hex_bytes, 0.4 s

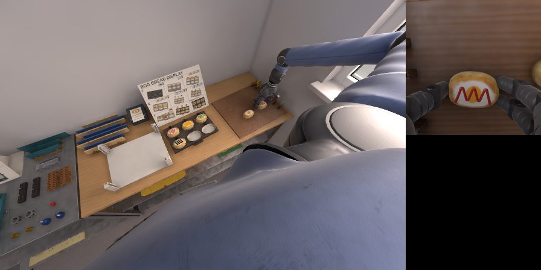R 440 816 729, 0 100 0, -92 0 -38, 71, tips 0 -48 176, 15 46 178, -15 45 178. Base. Head -31 60. Camera 859, 0 87 49, 100 0 0

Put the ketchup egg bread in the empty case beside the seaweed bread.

7D98FE6517FF7FE7E08BE80080080080080E80280080E803800800800800800
